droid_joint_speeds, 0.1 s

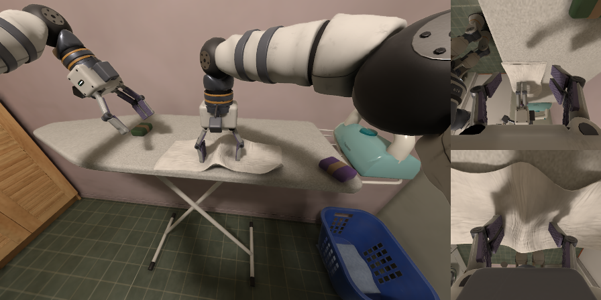R joints 141 -10 60 49 -46 -86 49, 487 44 898, -1 0 -100, 1 -100 0, 86. L joints 138 40 78 46 -48 -103 -82, 517 277 981, -2 -50 -86, 100 -7 2, 90. Torso joints 377. Camera 154 6 1152, 82 6 -58, 7 -100 0

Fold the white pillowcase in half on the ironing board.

[-0.01, 0.02, -0.02, 0.05, -0.01, 0.04, 0.01, 0.28, 0.00, -0.01, 0.00, -0.01, 0.00, 0.00, 0.00, 0.25, 0.000]
